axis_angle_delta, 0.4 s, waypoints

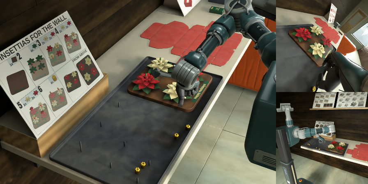R 404 -230 103, 1 -1 -100, 24 -97 1, 14, tips 17 26 106, 17 68 108, 6 43 74, -10 40 66, -22 39 59. Base. Camera 32 806 955, 38 -71 -60, -88 -47 -1

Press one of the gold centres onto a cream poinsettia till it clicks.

position: -2.2 8.6 -3.5; rotation: 0.00 0.03 1.00 7.3; gripper: 1.5; thumb: 0.0 0.0 0.0; index: 0.1 0.0 0.0; middle: 0.0 0.0 0.0; ring: 0.0 0.0 0.0; little: 0.1 -0.1 -0.1
base: 0.0 0.0 0.0
